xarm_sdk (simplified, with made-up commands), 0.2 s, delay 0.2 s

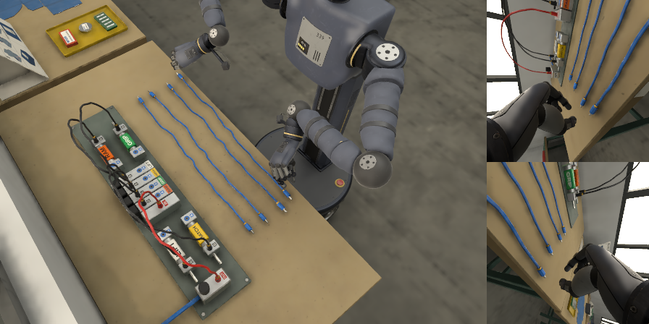R 381 -402 79, 3 -66 -75, 100 3 2, 7, tips 15 31 124, 15 63 125, 6 43 74, -10 40 66, -22 39 59. L 403 237 77, 8 65 -75, -99 11 -2, 7, tips 15 -31 124, 15 -63 126, 6 -43 75, -10 -40 66, -21 -39 59. Base. Camera 906 605 1155, -35 -40 -85, -78 63 2
right.set_servo_cartesian([380.5, -402.5, 78.6, 178.7, 41.3, 90.9])
right.set_gripper_position(64)
right.move_thumb(14.9, 30.8, 124.2)
right.move_index(15.4, 62.9, 125.2)
right.move_middle(6.2, 43.3, 74.3)
right.move_ring(-9.7, 40.0, 65.8)
right.move_little(-21.7, 38.8, 59.4)
left.set_servo_cartesian([402.7, 236.6, 77.1, -178.5, 41.1, -95.0])
left.set_gripper_position(58)
left.move_thumb(15.0, -31.3, 124.1)
left.move_index(15.2, -62.5, 125.7)
left.move_middle(6.3, -43.3, 74.6)
left.move_ring(-10.0, -40.2, 66.0)
left.move_little(-21.1, -39.2, 59.3)
base.move(0.0, 0.0, 0.0)

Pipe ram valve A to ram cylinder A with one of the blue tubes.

right.set_servo_cartesian([381.1, -403.7, 37.4, 178.0, 51.7, 91.3])
right.move_thumb(15.2, 31.5, 123.4)
right.move_index(15.3, 62.5, 125.1)
right.move_middle(6.6, 43.5, 73.7)
right.move_ring(-9.7, 39.9, 65.8)
right.move_little(-21.6, 39.1, 58.7)
left.set_servo_cartesian([404.0, 235.8, 37.6, -177.9, 51.7, -93.3])
left.move_thumb(15.1, -31.2, 124.1)
left.move_index(14.8, -62.6, 125.0)
left.move_middle(6.1, -43.3, 74.7)
left.move_ring(-10.2, -40.3, 65.5)
left.move_little(-21.3, -39.5, 58.8)
base.move(-0.1, 0.0, 0.0)
